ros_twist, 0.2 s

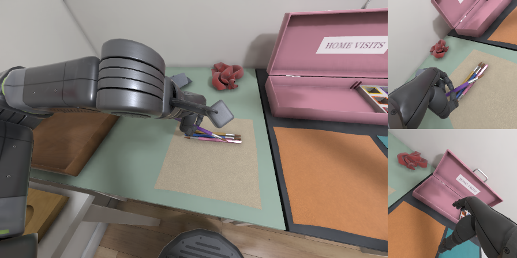R 503 -332 973, 0 0 -100, 100 0 0, 96, tips 15 -12 123, 21 106 124, 4 106 125, -13 107 122, -28 104 102. L 474 74 837, 0 0 -100, -96 28 0, 0, tips 18 -36 106, 19 -55 108, 7 -45 63, -10 -43 57, -21 -41 52. Base. Head 12 32. Camera 261 17 1115, 59 17 -79, 19 -98 -7

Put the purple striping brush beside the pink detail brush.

right_twist: {linear: {x: 0.000, y: 0.000, z: 0.000}, angular: {x: 0.00, y: 0.00, z: 0.00}}
right_gripper: {position: 0.096}
right_thumb: {thumb_x: 0.000, thumb_y: 0.000, thumb_z: 0.000}
right_index: {index_x: 0.000, index_y: 0.000, index_z: 0.000}
right_middle: {middle_x: 0.000, middle_y: 0.000, middle_z: 0.000}
right_ring: {ring_x: 0.000, ring_y: 0.000, ring_z: 0.000}
right_little: {little_x: 0.000, little_y: 0.000, little_z: 0.000}
left_twist: {linear: {x: 0.016, y: -0.065, z: -0.030}, angular: {x: 0.00, y: 0.00, z: 0.66}}
left_gripper: {position: 0.000}
left_thumb: {thumb_x: 0.000, thumb_y: 0.000, thumb_z: 0.000}
left_index: {index_x: 0.000, index_y: 0.000, index_z: 0.000}
left_middle: {middle_x: 0.000, middle_y: 0.000, middle_z: 0.000}
left_ring: {ring_x: 0.000, ring_y: 0.000, ring_z: 0.000}
left_little: {little_x: 0.000, little_y: 0.000, little_z: 0.000}
cmd_vel: {linear: {x: 0.000, y: 0.000}, angular: {z: 0.00}}
head: {pan: 0.00, tilt: 0.00}
